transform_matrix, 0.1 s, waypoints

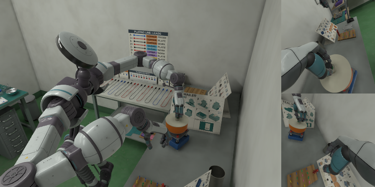R 546 -241 405, 0 0 -100, 87 50 0, 44, tips 21 26 153, 34 90 155, 9 91 155. L 628 228 267, 0 0 -100, -33 94 0, 24, tips 22 -36 153, 34 -80 155, 9 -81 154. Base. Camera 648 -963 1127, -20 84 -51, 98 21 -3
right matrix: -0.497 0.868 0.003 0.546 0.868 0.497 0.000 -0.241 -0.001 0.003 -1.000 0.405; gripper: 0.044; thumb: 0.021 0.026 0.153; index: 0.034 0.090 0.155; middle: 0.009 0.091 0.155
left matrix: -0.944 -0.329 0.001 0.628 -0.329 0.944 0.001 0.228 -0.001 0.001 -1.000 0.267; gripper: 0.024; thumb: 0.022 -0.036 0.153; index: 0.034 -0.080 0.155; middle: 0.009 -0.081 0.154
base: 0.000 0.000 0.000

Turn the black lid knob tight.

right matrix: -0.499 0.867 0.011 0.547 0.867 0.499 0.005 -0.241 -0.001 0.012 -1.000 0.405; gripper: 0.045; thumb: 0.021 0.025 0.153; index: 0.034 0.091 0.155
left matrix: -0.920 0.393 -0.008 0.630 0.393 0.920 0.005 0.227 0.009 0.002 -1.000 0.267; gripper: 0.009; thumb: 0.023 -0.052 0.149; index: 0.033 -0.072 0.152; middle: 0.009 -0.074 0.151
